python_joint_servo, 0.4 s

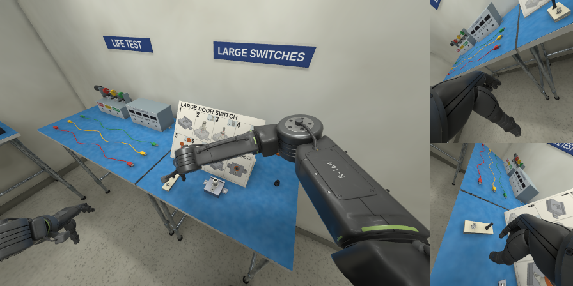R joints 92 15 -107 100 49 -62 80, 527 49 85, 1 0 -100, 94 35 1, 20, tips 13 16 105, 13 61 105, 5 37 63, -8 34 55, -18 33 50. L joints -11 103 -27 123 32 -28 73, 416 386 36, 0 0 -100, -100 0 0, 81, tips 13 10 103, 18 -89 104, 3 -90 105, -11 -90 102, -24 -88 86. Torso joints 731. Base. Head -10 40. Camera 151 -26 566, 75 -13 -65, -17 -99 -1
right.servo_j([1.604, 0.266, -1.866, 1.753, 0.863, -1.081, 1.392])
right.gripper.move(0.020)
right.move_thumb(0.013, 0.016, 0.105)
right.move_index(0.013, 0.061, 0.105)
right.move_middle(0.005, 0.037, 0.063)
right.move_ring(-0.008, 0.034, 0.055)
right.move_little(-0.018, 0.033, 0.050)
left.servo_j([-0.186, 1.796, -0.467, 2.148, 0.560, -0.481, 1.276])
left.gripper.move(0.081)
left.move_thumb(0.013, 0.010, 0.103)
left.move_index(0.018, -0.089, 0.104)
left.move_middle(0.003, -0.090, 0.105)
left.move_ring(-0.011, -0.090, 0.102)
left.move_little(-0.024, -0.088, 0.086)
torso.move(0.731)
base.move(0.000, 0.000, 0.000)
head.move(-0.173, 0.698)

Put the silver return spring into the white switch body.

right.servo_j([1.576, 0.081, -1.868, 1.508, 0.955, -0.952, 1.205])
right.gripper.move(0.019)
right.move_thumb(0.013, 0.017, 0.105)
right.move_index(0.013, 0.060, 0.105)
right.move_ring(-0.008, 0.034, 0.056)
left.servo_j([-0.176, 1.808, -0.473, 2.155, 0.567, -0.480, 1.280])
torso.move(0.728)
head.move(-0.174, 0.698)
